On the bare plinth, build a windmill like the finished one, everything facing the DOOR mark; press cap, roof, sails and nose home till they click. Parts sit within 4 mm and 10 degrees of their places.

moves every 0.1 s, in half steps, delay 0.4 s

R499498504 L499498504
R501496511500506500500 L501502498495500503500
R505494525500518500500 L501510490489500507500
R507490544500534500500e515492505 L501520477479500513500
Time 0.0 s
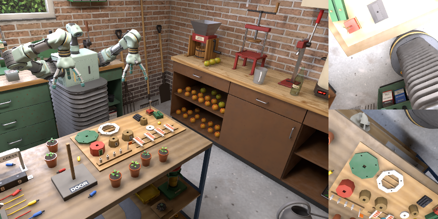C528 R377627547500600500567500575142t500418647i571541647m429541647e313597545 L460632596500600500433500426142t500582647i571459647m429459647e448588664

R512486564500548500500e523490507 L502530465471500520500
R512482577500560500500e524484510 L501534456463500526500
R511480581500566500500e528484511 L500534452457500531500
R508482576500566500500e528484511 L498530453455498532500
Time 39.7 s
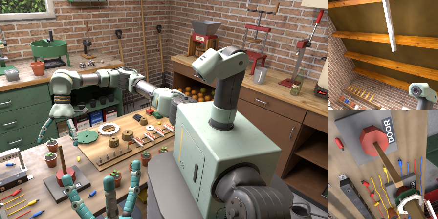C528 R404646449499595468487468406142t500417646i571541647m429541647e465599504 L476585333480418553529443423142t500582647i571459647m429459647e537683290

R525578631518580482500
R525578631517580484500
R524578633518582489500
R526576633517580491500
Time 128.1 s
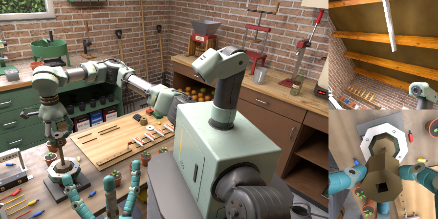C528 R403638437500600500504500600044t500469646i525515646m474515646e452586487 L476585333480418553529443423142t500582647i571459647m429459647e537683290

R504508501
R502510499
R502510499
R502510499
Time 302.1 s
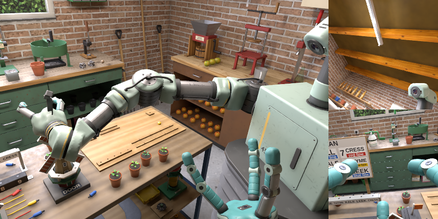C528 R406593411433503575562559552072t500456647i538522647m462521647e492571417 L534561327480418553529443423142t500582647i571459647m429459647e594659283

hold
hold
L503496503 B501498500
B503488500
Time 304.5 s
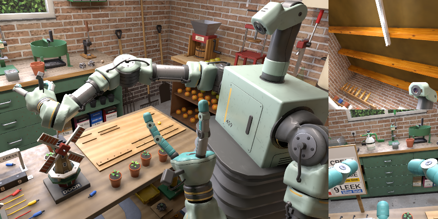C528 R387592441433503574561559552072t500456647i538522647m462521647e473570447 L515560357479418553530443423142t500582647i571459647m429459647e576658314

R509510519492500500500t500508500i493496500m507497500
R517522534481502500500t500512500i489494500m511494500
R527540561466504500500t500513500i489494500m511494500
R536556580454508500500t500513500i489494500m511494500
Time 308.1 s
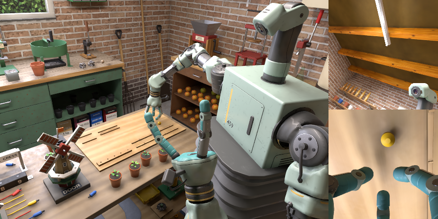C528 R497686566498600503499503400030t500477647i520512647m480512647e548580548 L515560357479418553530443423142t500582647i571459647m429459647e576658314

hold
hold
hold
hold
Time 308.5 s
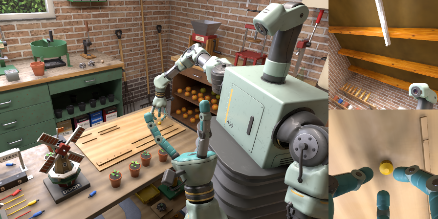C528 R502689570500600500495500400030t500477647i520512647m480512647e548580548 L515560357479418553530443423142t500582647i571459647m429459647e576658314

R501498496
R502498494
hold
R501496496
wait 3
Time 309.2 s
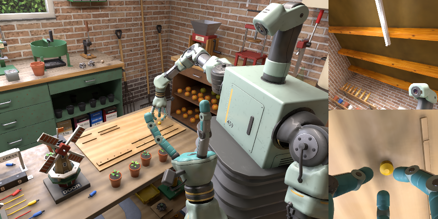C528 R502689569500600500495500400030t500477647i520512647m480512647e548580548 L515560357479418553530443423142t500582647i571459647m429459647e576658314

R506506495
R508518494
R508530494e467506492
R505534497e457508491
R502532499e455508488
R504526499
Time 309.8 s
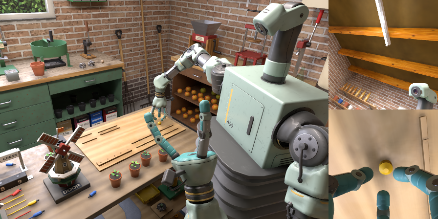C528 R502690569500600500495500400030t500477647i520512647m480512647e547580548 L515560357479418553530443423142t500582647i571459647m429459647e576658314

R502514499
hold
R502498499
hold
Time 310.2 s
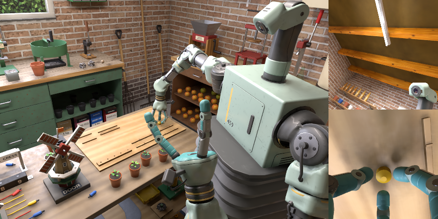C528 R503696568500600500495500400030t500477647i520512647m480512647e541582547 L515560357479418553530443423142t500582647i571459647m429459647e576658314

hold
Rt500504500i496498500m503498500
Rt500510500i495497500m509495500
Rt500505500
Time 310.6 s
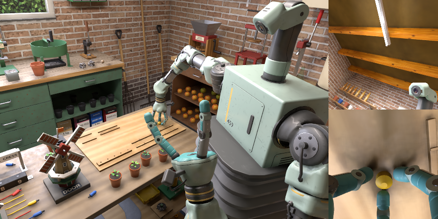C528 R503697568500600500495500400030t500477647i520512647m480512647e540582546 L515560357479418553530443423142t500582647i571459647m429459647e576658314

Rt500505500i495497500m505497500
Rt500504498i494497497m504497497
Rt500512494i485492492m513493492
Rt500518490i478487485m521488485
Rt500519489i476486484m524487484
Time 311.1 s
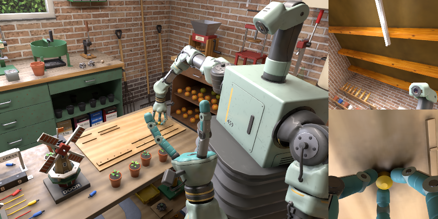C528 R503697568500600500495500400020t500483647i517510647m486508647e540582546 L515560357479418553530443423142t500582647i571459647m429459647e576658314

Rt500518490m523487485
hold
Rm522488486
hold
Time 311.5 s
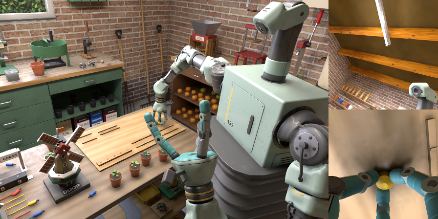C528 R503697569500600500495500400016t500485646i515509646m487507646e540582546 L515560357479418553530443423142t500582647i571459647m429459647e576658314

hold
R497480495
R487462488504498501500
R462452465509494505500
R437454441514488509500
R419458410519482514500
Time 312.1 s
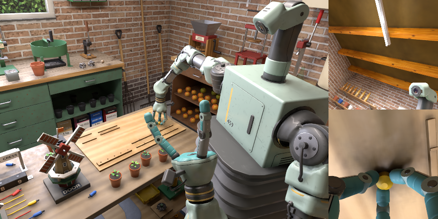C528 R503697568500600500495500400016t500485646i515509646m487507646e540582546 L515560357479418553530443423142t500582647i571459647m429459647e576658314

R413458390523480515500
R420460371526480518500
R430460361528480519500
R442464355529482521500
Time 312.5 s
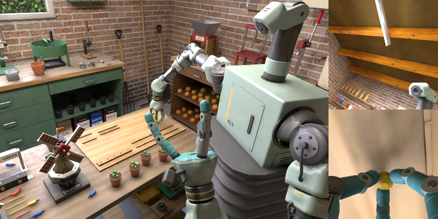C528 R494690560496600506500506400016t500485646i515509646m487507646e543579547 L515560357479418553530443423142t500582647i571459647m429459647e576658314

R451466351529482521500
R458468349529484521500
R463470347529486521500
R466470345529488521500
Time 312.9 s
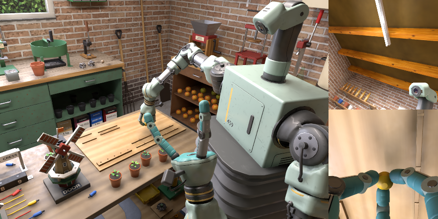C528 R480684538485597521511523403016t500485646i515509646m487507646e538580546 L515560357479418553530443423142t500582647i571459647m429459647e576658314

R468470346531488520500i477485484m522489486
R470470346531488520500
R470470346533488521500
R467468348533490523500e356550349
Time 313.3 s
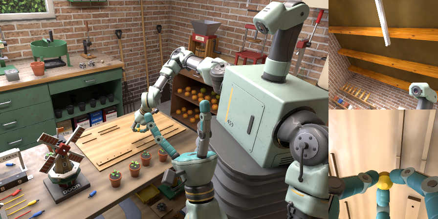C528 R473679513471589535516540410016t500485646i515509646m487507646e523586540 L515560357479418553530443423142t500582647i571459647m429459647e576658314

R463466348535490523500e359536325
R456464351537490524500e368516303
R451462351537492524500e384496285
R446460354539492524500
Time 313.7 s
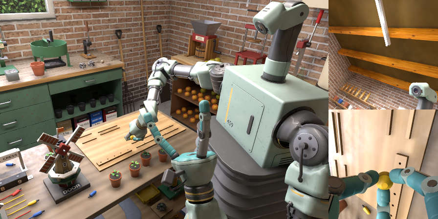C528 R466674487459577548516558420016t500485646i515508646m487508646e500597521 L515560357479418553530443423142t500582647i571459647m429459647e576658314

R441458357538494526500
R435456363538494526500
R427454369538496526500e483464288
R419450377538496526500
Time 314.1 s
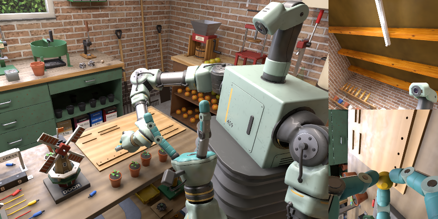C528 R457668463447560560512576436016t500485646i516508646m487508646e479597487 L515560357479417553530443423142t500582647i571459647m429459647e576658314

R410448383537496528500
R404448395535496528500
R403452407534496525500
R409456428531498522500e535576442
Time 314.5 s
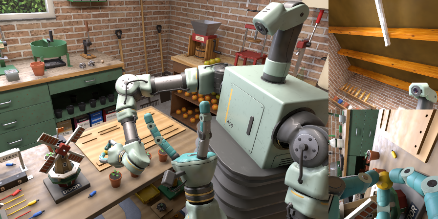C528 R444660440438535570500589455016t500485646i516508646m487508646e473591450 L515560356479417552530444423142t500582647i571459647m429459647e576658314

R422462447526498518500
R442472476519498514500
R459482496512498508500i475486484m521488487
R478490510
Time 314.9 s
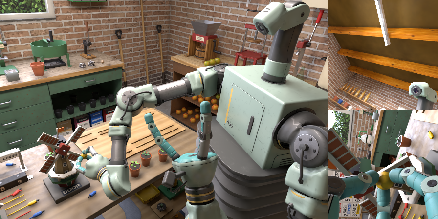C528 R427651423433510574487596474016t500485646i516508646m487508646e478597431 L515560356479417552530444423142t500582647i571459647m429459647e576658314

hold
hold
hold
hold
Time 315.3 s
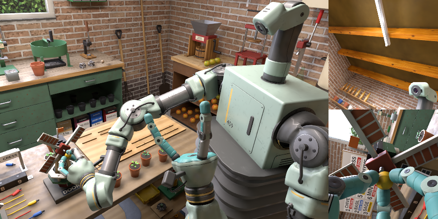C528 R418647420433500574481597483016t500485646i515509646m487508646e481605428 L515560356479417553530444423142t500582647i571459647m429459647e576658314

hold
hold
hold
R506496506
hold
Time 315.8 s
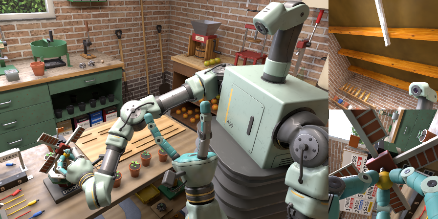C528 R417647420432500574481597483016t500485646i515509646m487508646e481605429 L515560356479417553530444423142t500582647i571459647m429459647e576658314

R506496506
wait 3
R505496506
R502494507501502502500
hold
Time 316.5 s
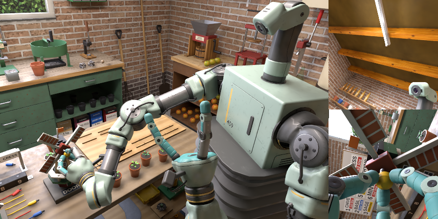C528 R418647421432500574481597483016t500485646i515509646m487508646e481605429 L515560356479417553530444423142t500582647i571459647m429459647e576658314

R500494506501504502500t501517491i475486483
R500494506501504502500
R500494508503504503500
R500494508
R496496511
R496496513
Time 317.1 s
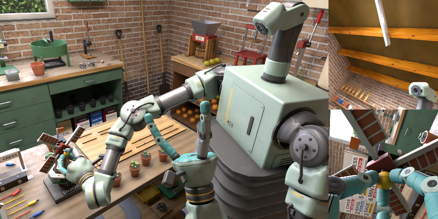C528 R417647421434498575480597484016t500485646i515509646m487508646e481606428 L515560356479417553530444423142t500582647i571459647m429459647e576658314

R495496515
R496496513
R496496513
R496496511
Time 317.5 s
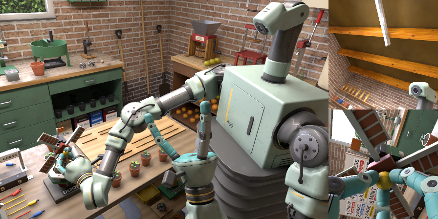C528 R416647422435496576478597486016t500485646i515509646m487508646e482607428 L515560356479417553530444423142t500582647i571459647m429459647e576658314

hold
hold
hold
R505496504
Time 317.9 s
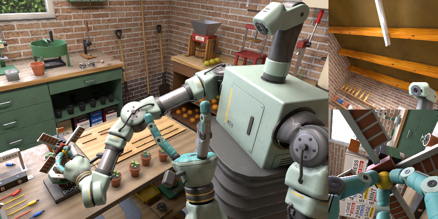C528 R414647424435496576479597486016t500485646i515509646m487508646e481607429 L515560356479417553530444423142t500582647i571459647m429459647e576658314

Rt500510496i485491492m512493494
Rt500501500i498499500m501499500
Rt500499500i501501500m499501500
Rt500498499i502501499m498501499
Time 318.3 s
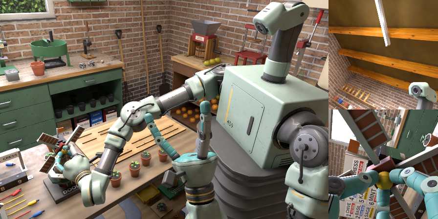C528 R414647424435496576478597486016t500485646i515509646m487508646e481607429 L515560356479417553530444423142t500582647i571459647m429459647e576658314

Rt500497499i503501499m498502499
Rt500495500i504502500m496503500
Rt500495500
Ri501501501m497502501
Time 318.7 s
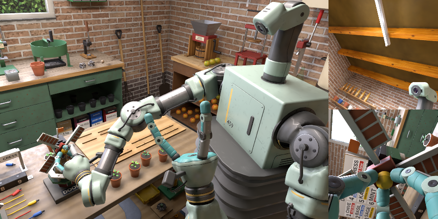C528 R414647424435496576479597486020t500483646i517510647m485509646e481607429 L515560356479417553530444423142t500582647i571459647m429459647e576658314

Rt500498500
hold
R512496495m499500500
R524496482i500500499
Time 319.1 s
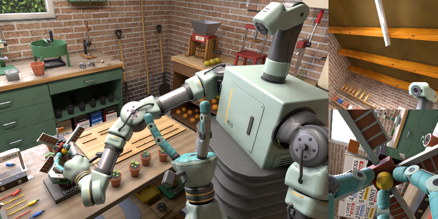C528 R414647425435496576478597486030t500477646i521512647m481511646e481607429 L515560356479417553530444423142t500582647i571459647m429459647e576658314

R538488470491502501500
R545466468477504508500e493454483
R542440477459508512500e479402481
R533418493444514520500e474360488
R526410510432518523500e474346509
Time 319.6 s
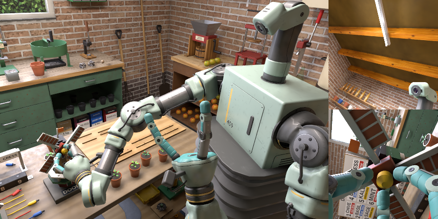C528 R416647423435497576479597486030t500477646i520512647m480511647e482607428 L515560356479417553530444423142t500582647i571459647m429459647e576658314

R519408519427524526500e480360531
R513410525427526528500
R509416526426530530500
R506420527428532530500
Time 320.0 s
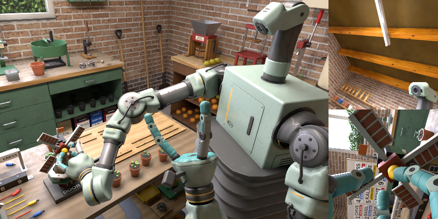C528 R422638419438510578470589465030t500477646i520512646m480511647e478586426 L515560356479417553530444423142t500582647i571459647m429459647e576658314

R504424528428536530500
R501430530430538529500
R498434533432540529500e497448577
R496440534432542529500e498460581
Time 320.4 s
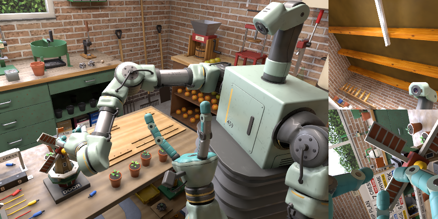C528 R424624422446533577449560438030t500477646i520512646m480511647e475565435 L515560356479417553530444423142t500582647i571459647m429459647e576658314

R493446538435546528500
R488450538435548528500
R486456538435550526500
R484462539436550524500
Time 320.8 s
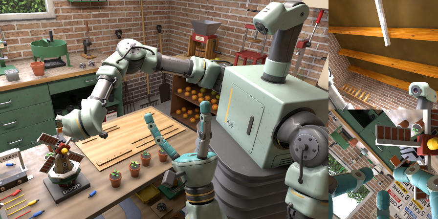C528 R424614427454555570427522435030t500477646i520512646m480511647e476553448 L515560356479417553530444423142t500582647i571459647m429459647e576658314

R482470538437552522500
R479476540439554521500
R476484539440554517500
R474492538439556515500
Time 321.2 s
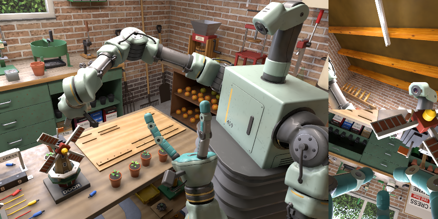C528 R422606432462572557411487457030t500477646i520512646m480511647e477547462 L515560357479418553530443423142t500582647i571459647m429459647e576658314

R470500537440556511500
R469512534441556507500
R465522533443556503500
R463532531444556499500
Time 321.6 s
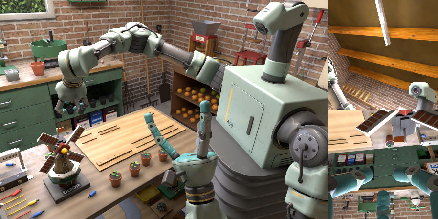C528 R418603438468586540406467495030t500477646i520512646m480511647e479547474 L515560357479418553530443423142t500582647i571459647m429459647e576658314

R461542526445554496500
R463550520450550493500
R466552515456542493500
R472546508465532491500
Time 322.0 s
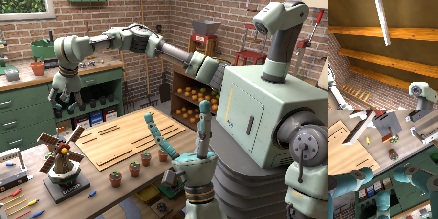C528 R413606443474595518413469538030t500477646i520512646m480511647e479552483 L515560357479418553530443423142t500582647i571459647m429459647e576658314

R480536502475522492500
R487524500485514495500
hold
hold
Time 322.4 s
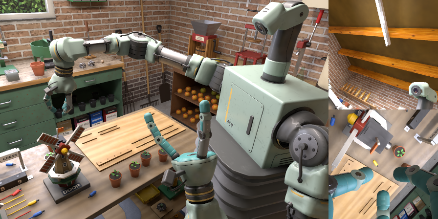C528 R406615446480598496428487568030t500477646i520512646m480511647e478560486 L515560357479418553530443423142t500582647i571459647m429459647e576658314

hold
hold
hold
hold
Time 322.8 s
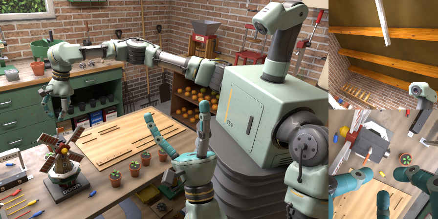C528 R403619446482598489434496575030t500477646i520512646m480511647e477563486 L515560357479418553530443423142t500582647i571459647m429459647e576658314

R503496497
hold
R504496495
hold
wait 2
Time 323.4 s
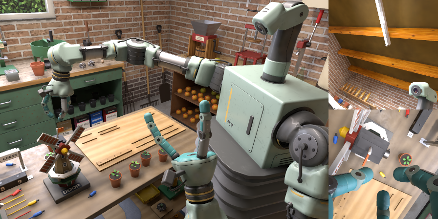C528 R403619446482598489434496575030t500477646i520512646m480511647e477563486 L515560357479418553530443423142t500582647i571459647m429459647e576658314

Rt500489500i503502500m497502500
Rt500484502
Rt500482502
Rt500482501
Rt500482500
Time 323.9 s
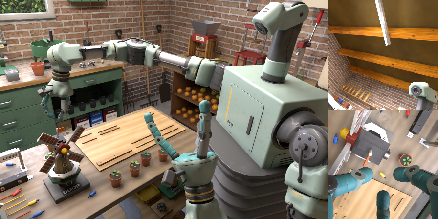C528 R403619446482598489434496575030t500477646i520512646m480511647e477563485 L515560357479418553530443423142t500582647i571459647m429459647e576658314

Rt500482499
Rt500482498
Rt500482497
Rt500482496
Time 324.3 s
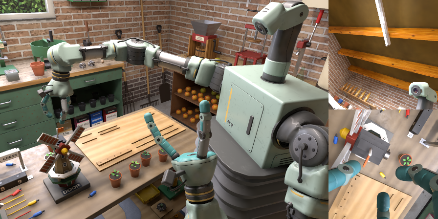C528 R403619446482598489434496575051t500453648i523513646m477513647e477563485 L515560357479418553530443423142t500582647i571459647m429459647e576658314

Rt500484495
Rt500488496
Rt500492497
Rt500495499
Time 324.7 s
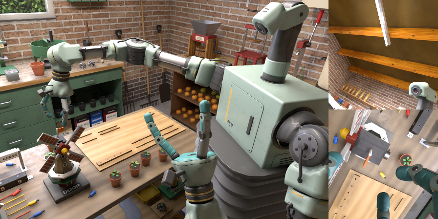C528 R403619446482598489434496575067t500430646i523514646m477513647e477563485 L515560357479418553530443423142t500582647i571459647m429459647e576658314

Rt500508505
Rt500506505
Rt500493498
Rt500487494
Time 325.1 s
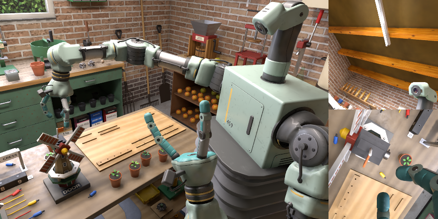C528 R403619446482598489434496575077t500415641i523514646m477513647e477563485 L515560357479418553530443423142t500582647i571459647m429459647e576658314

Rt500487493
Rt500492496
Rt500495498
Rt500496499
